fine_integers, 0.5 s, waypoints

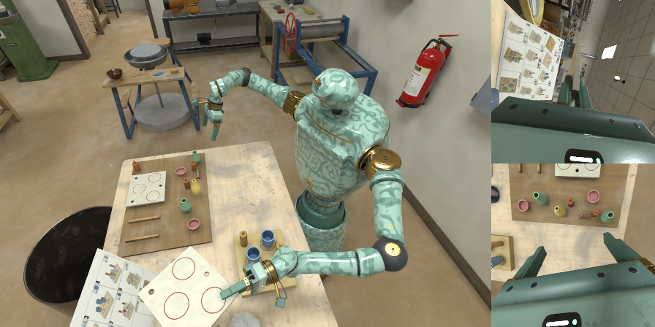R 478 -378 1078, 33 -2 -94, -8 -100 0, 110. L 751 295 1061, 100 -7 2, -2 4 100, 9. Base. Camera 807 536 1828, -35 -61 -72, -85 52 -3
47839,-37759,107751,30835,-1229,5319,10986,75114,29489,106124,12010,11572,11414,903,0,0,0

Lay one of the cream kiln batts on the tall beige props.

47783,-37743,107793,30831,-1228,5344,10986,75082,29458,106366,11767,11469,11434,0,-2496,-4071,2134
